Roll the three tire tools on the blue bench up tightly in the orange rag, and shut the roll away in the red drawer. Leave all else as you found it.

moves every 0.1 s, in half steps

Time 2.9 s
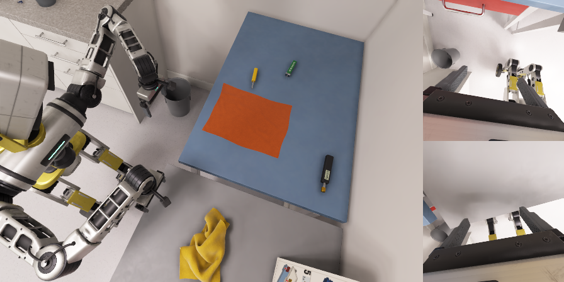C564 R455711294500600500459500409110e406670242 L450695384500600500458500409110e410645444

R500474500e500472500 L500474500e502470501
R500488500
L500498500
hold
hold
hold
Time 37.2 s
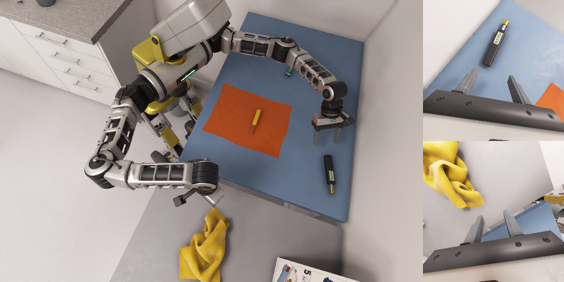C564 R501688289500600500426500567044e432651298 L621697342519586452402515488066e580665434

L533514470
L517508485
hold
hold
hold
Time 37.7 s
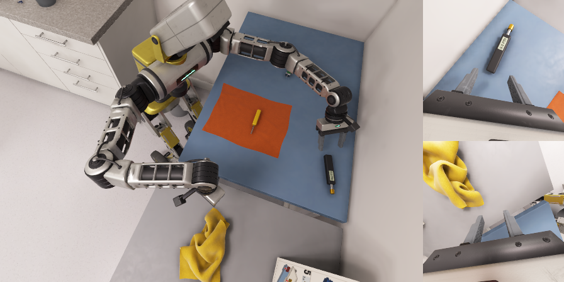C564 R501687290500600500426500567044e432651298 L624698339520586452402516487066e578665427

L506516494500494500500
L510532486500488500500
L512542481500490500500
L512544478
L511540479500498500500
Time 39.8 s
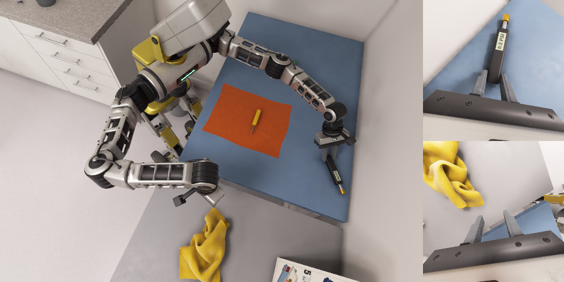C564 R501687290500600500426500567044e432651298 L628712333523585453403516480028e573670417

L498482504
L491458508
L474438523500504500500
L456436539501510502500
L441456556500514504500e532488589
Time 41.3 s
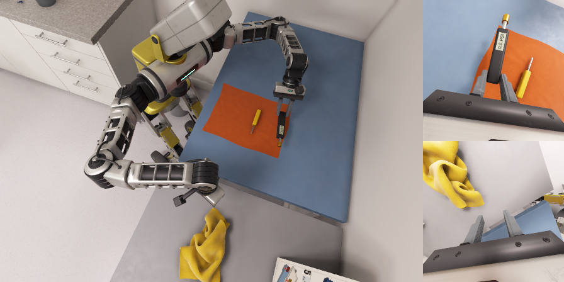C564 R501687290500600500426500567044e432651298 L581698376496587451402506518028e580669472

L421500571500520507500e480496567
L423500569501520509500e474498564
L425502568501520506500e473498562
L437514558500516504500
L454528543500510504500
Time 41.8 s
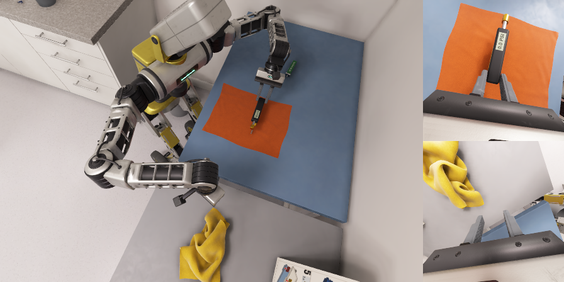C564 R501687290500600500426500567044e432651298 L561699394484587453406502534028e573669490

L471538525
L487544513
L496542505
L498534501
L500522500
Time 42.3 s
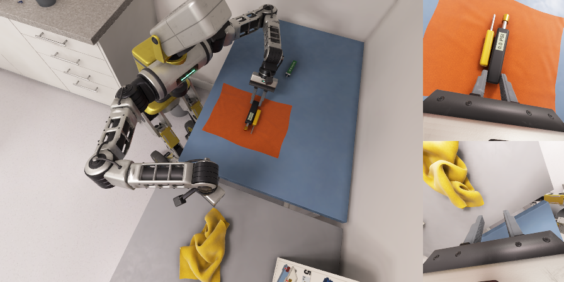C564 R501687290500600500426500567044e432651298 L557710398482587453407500536028e570671495

L500510500500500500515
L500504500500500500509
hold
hold
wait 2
L500478500
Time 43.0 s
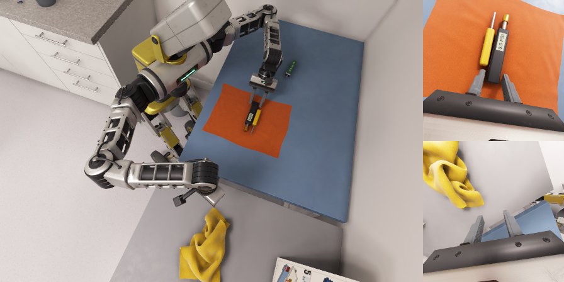C564 R501687290500600500426500567044e432651298 L557711398482587453407500536037e570671495

L500456500
L500448500
L500452500
L500472500
L500492500
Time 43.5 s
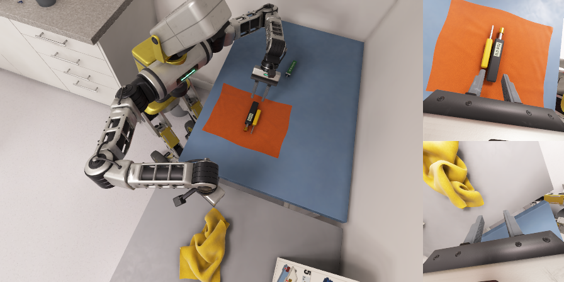C564 R501687290500600500426500567044e432651298 L557700398482587453407500536037e571669493

hold
hold
B500500504
B500500516
L500500500 B500500532
R503500501 L501500502 B500500547
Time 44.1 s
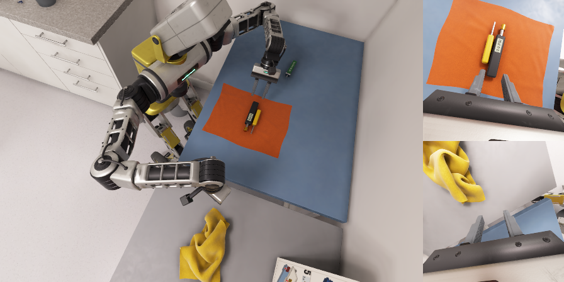C564 R508687292500600500423500563044e438651297 L558700402484587453405500531037e567669499

B500500559
R501500502 B500500565
R501500502 B500500566
B500500562
B500500554
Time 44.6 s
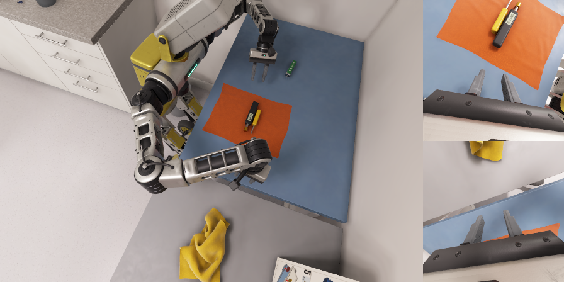C564 R537687307500600500410500543044e468651295 L560700426496587450400500508037e545669522

B500500542
B500500526
R498500498
R497500496 L500500498
hold
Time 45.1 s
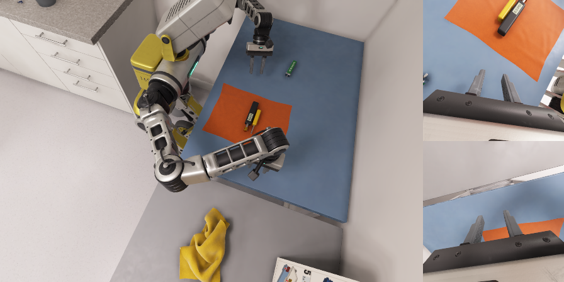C564 R546688313500600500406500535044e479651296 L559700434500587450400500500037e537669528

hold
hold
L522498510508508499505
L547498522517518495500
L569496532525526493500
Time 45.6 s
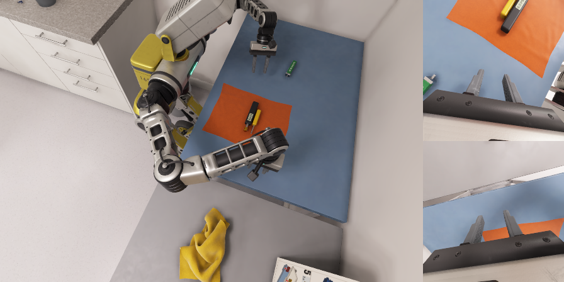C564 R546687313500600500406500535044e479651296 L564700436499590456400502506042e540669526

L583496539529530492500
L589496542531532492500
L590494544533534490505
L592494544535534489500
L592494544533532490500
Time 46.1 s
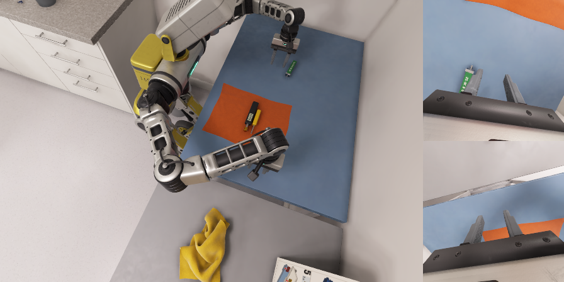C564 R546687313500600500406500535044e479651296 L588698448496599484407503537047e552668513

L591498542527526491500e532482453
L589502538521518492500e525484461
L573506531511510496500e515492473
L551510521504504497504
L527508511
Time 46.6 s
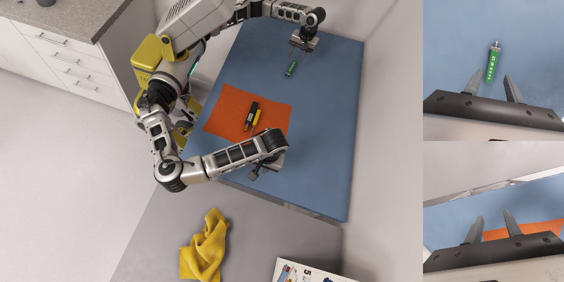C564 R546688313500600500406500535044e479651296 L608699457499600500414499551050e558665504

L509502504
L502500502500500500497
L500500500500500500500
hold
hold
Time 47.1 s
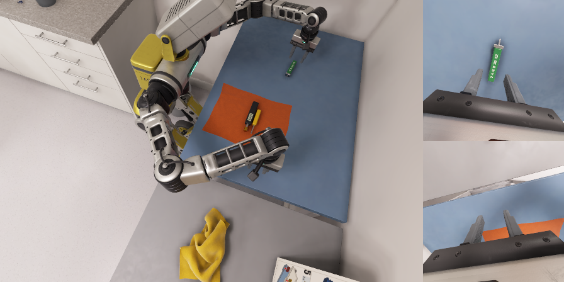C564 R546687313500600500406500535044e479651296 L609699458500600500414500551048e558665504

hold
L500518498
L500536498
L498548498
L498550498
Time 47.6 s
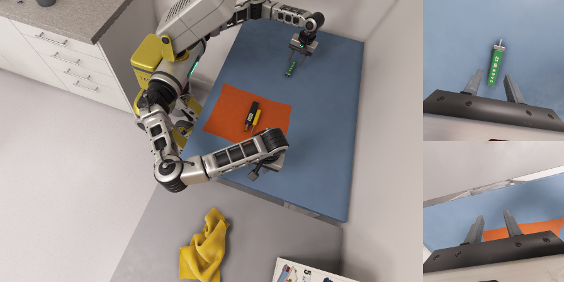C564 R546687313500600500406500535044e479651296 L609704457500600500414500551048e558668505

L498548498
L498540498
L498524498
hold
hold
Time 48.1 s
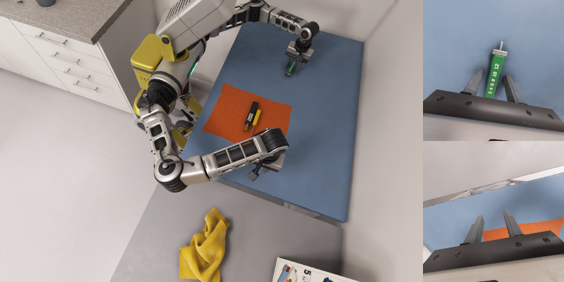C564 R546687313500600500406500535044e479651296 L609714457500600500414500551048e557671506

L500498500500498500460
L500498500500498500460
L500500500500500500467
hold
hold
hold
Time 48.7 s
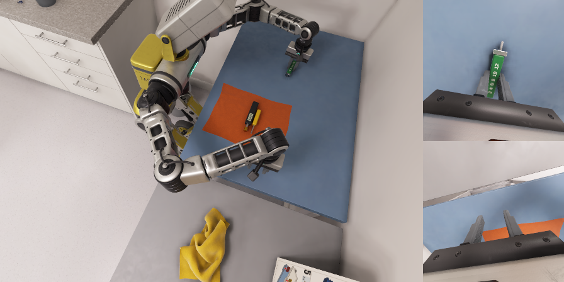C564 R546687313500600500406500535044e479651296 L608714457500600500414500551019e557671506

L497478496
L494454491
L481438473
L467438455500498500500e509472482
L454454438500496500500
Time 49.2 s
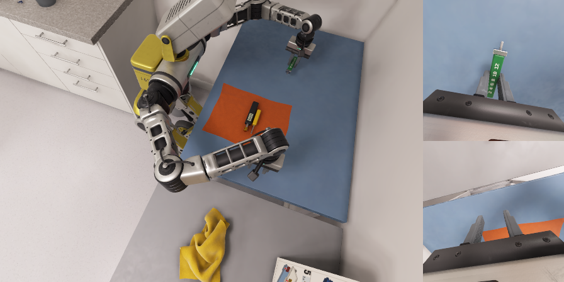C564 R546688313500600500406500535044e479651296 L604702451500600500413500550019e558667504

L444476427500494500500
L440490422e513478471
L440494420500496502500e515476463
L440494420500494502500e517488458
L440496422500494500500e517496452
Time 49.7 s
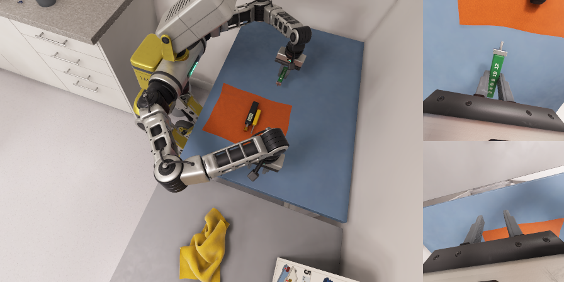C564 R546687313500600500406500535044e479651296 L588698430500600500411500546019e562662494

L440494422498494500500e513482453
L440492422e510466447
L440492422500496500500
L440494420500494500500
L440494420500494500500
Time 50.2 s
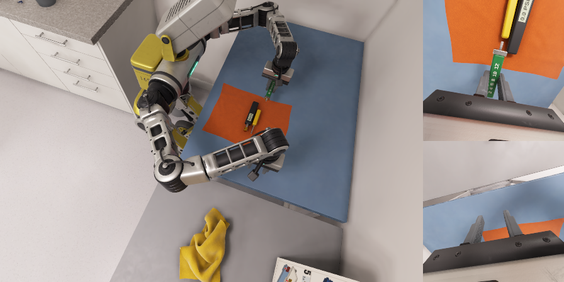C564 R546687313500600500406500535044e479651296 L570697406500600500409500541019e566657478

L440494422498496500500
L440494422498496500500
L441496424500494502500e494484424
L451510436
L465528454498498500500
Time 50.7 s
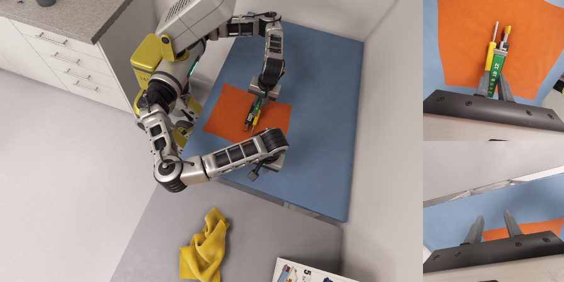C564 R546687313500600500406500535044e479651296 L555697386500600501407500537019e565654457

L481540473
L490544488
L495540495
L500534500
L500522500
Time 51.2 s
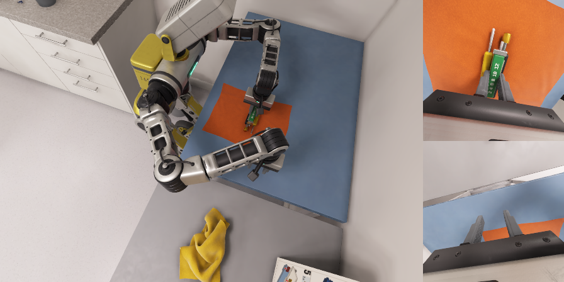C564 R546687313500600500406500535044e479651296 L553708383500600500407500537019e566660454

L500510500500500500514
L500504500500500500509
hold
hold
hold
hold
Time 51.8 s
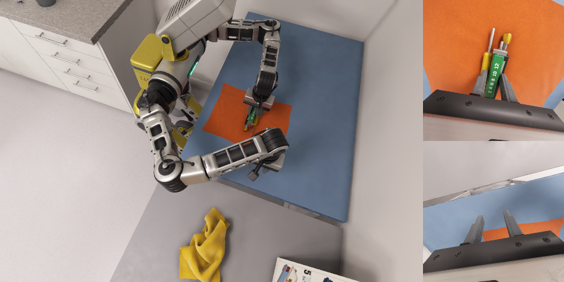C564 R546687313500600500406500535044e479651296 L553709383500600500407500537028e566660454

R517510515 L500478500
R537520534500500500497 L504458501
R554530549500500500507 L530452507500500500504
R566534557500502500505 L557462512500500500503
R571536562 L576482514e501488516
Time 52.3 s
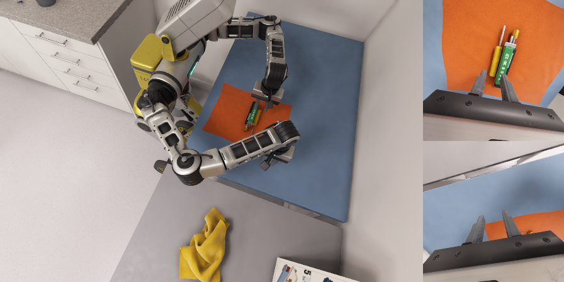C564 R559694324499600500407499536039e490652301 L562699385500600499407500537031e565657456

R569538562 L588506516
R569538562 L593516519
R568536560500500498497 L593518519502500500504
R556530550 L595516519
R542524539 L591514517500500498503
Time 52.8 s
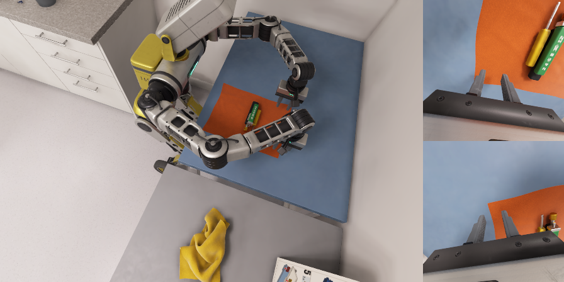C564 R576704340500600500407500536036e508655314 L587703390499600500407499537036e566659458

R524512520 L576512514
L559510509
R500500500 L531504504
hold
L502500500
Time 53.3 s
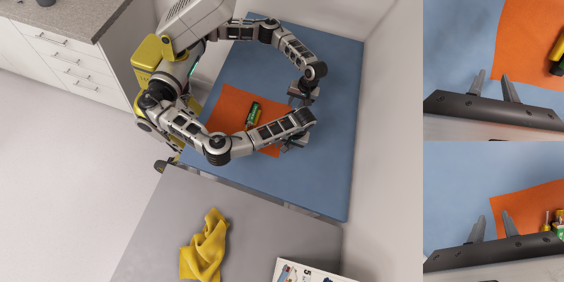C564 R578705342500600500407500536036e511656317 L598705392500600500407500537036e566660456

hold
hold
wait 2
R500514500 L498514500
R500530500 L498530500e501506506
R500538498 L500538500e501510506
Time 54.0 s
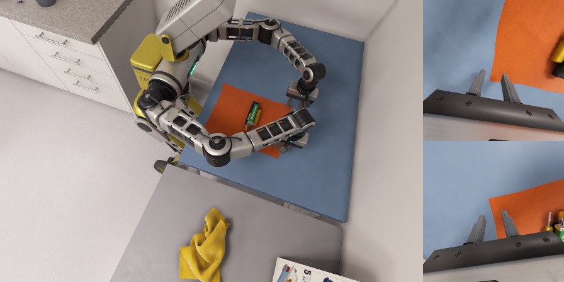C564 R578708342500600500407500536036e511657317 L598708392500600500407500537036e566661457

R498534498 L500534500
R500528500 L500530500
R498522502 L498524502
R493514503 L493512503
R487506505500500500464 L485504507500500500465
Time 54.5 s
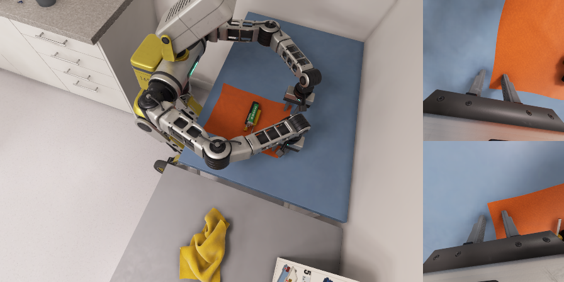C564 R577714342500600500407500536035e510660316 L597714393500600500407500537035e567664458

R485504505 L485504505
R487504505 L489504504
hold
hold
hold
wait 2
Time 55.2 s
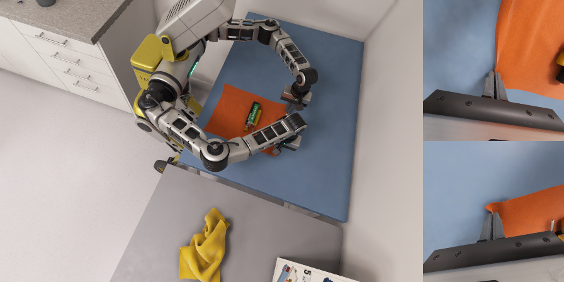C564 R575714343500600500407500536002e509660314 L595714393500600500407500536002e567664460

R494482503 L494482503
R491456504e494472499 L489458504
R479432508 L479434510
R468426512 L468424514
R456428514 L457428518
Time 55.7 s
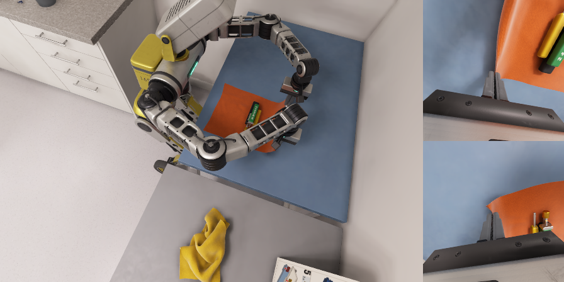C564 R571704344500600500407500536002e506654313 L591704395500600500407500536002e567659463

R444436519 L445436523
R435448524 L436448528e495470538
R428462528 L431462531
R422478529 L425480533
R418496530 L421494533e491476540
